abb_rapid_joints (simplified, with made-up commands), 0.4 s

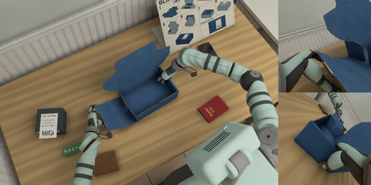R joints 70 46 -58 72 121 -70 -43, 594 -125 21, 11 1 -99, 3 100 1, 4, tips 10 34 104, 18 49 105, 3 52 103. L joints 31 60 -31 103 49 -29 62, 581 232 33, 29 -52 -80, -94 -2 -34, 81, tips 13 16 101, 17 -83 105, 4 -85 105. Torso joints 196. Base. Camera 80 271 1323, 37 -18 -91, -47 -88 -2
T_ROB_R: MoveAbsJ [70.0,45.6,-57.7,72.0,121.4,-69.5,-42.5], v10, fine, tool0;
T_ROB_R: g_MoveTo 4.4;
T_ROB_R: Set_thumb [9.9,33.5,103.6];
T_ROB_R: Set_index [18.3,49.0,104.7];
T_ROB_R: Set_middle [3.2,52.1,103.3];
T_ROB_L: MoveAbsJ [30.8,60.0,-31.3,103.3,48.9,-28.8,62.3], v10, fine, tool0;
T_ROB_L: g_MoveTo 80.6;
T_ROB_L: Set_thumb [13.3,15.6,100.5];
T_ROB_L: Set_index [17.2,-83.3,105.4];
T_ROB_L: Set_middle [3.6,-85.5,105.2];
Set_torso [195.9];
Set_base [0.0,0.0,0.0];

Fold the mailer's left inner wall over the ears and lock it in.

T_ROB_R: MoveAbsJ [70.1,45.4,-57.8,71.6,121.4,-69.7,-42.7], v10, fine, tool0;
T_ROB_R: g_MoveTo 0.0;
T_ROB_R: Set_thumb [14.4,60.2,89.7];
T_ROB_R: Set_index [16.3,28.9,94.3];
T_ROB_R: Set_middle [4.2,46.0,100.6];
T_ROB_L: MoveAbsJ [21.3,32.3,-17.4,113.7,11.9,-49.1,71.0], v300, fine, tool0;
T_ROB_L: g_MoveTo 72.8;
T_ROB_L: Set_thumb [13.0,5.9,103.6];
T_ROB_L: Set_index [17.1,-77.0,106.3];
T_ROB_L: Set_middle [3.7,-80.9,105.1];
Set_base [-0.1,0.1,0.0];
